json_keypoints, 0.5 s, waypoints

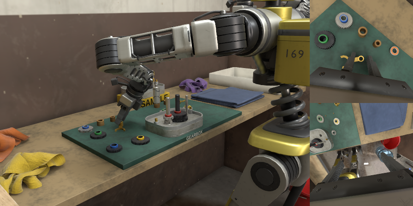R 280 -270 1139, 0 0 -100, 0 -100 0, 110. L 523 204 846, 45 22 -87, 45 -90 0, 35. Base. Camera -356 856 1228, 69 -66 -28, -70 -72 -3
{"right": {"points": [279.7, -269.9, 1258.8, 279.7, -204.9, 1138.8, 279.7, -334.9, 1138.8]}, "left": {"points": [469.7, 177.4, 950.3, 535.6, 179.6, 846.3, 511.1, 228.7, 846.3]}, "base": [0.0, 0.0, 0.000]}

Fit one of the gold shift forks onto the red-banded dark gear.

{"right": {"points": [279.6, -270.1, 1258.9, 279.8, -205.1, 1138.9, 279.7, -335.1, 1138.8]}, "left": {"points": [469.5, 176.9, 944.0, 535.9, 179.8, 840.5, 510.7, 228.5, 840.2]}, "base": [-0.1, -0.1, 0.000]}
